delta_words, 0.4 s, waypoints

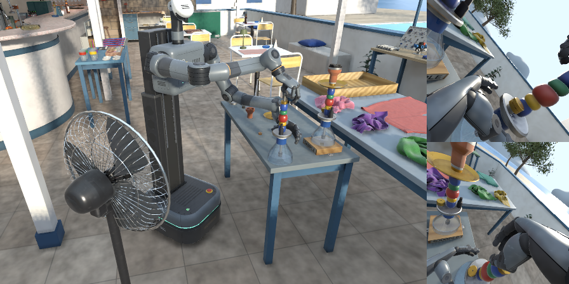R 357 472 1364, 3 100 6, 81 1 -59, 17, tips 17 30 124, 25 64 124, 6 63 125, -13 40 67. L 356 653 1380, -51 9 -86, -86 -12 50, 96, tips 17 17 120, 30 -110 121, 6 -111 122, -18 -111 119. Base. Camera 1492, -1 45 89, 100 1 0

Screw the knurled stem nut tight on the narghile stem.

R right 8 down 3 near 5 tipaway 0 open 1t500500500i500499501m500500500r500499500 L up 4t500500499i500500500m500500500r500500500 B500500500
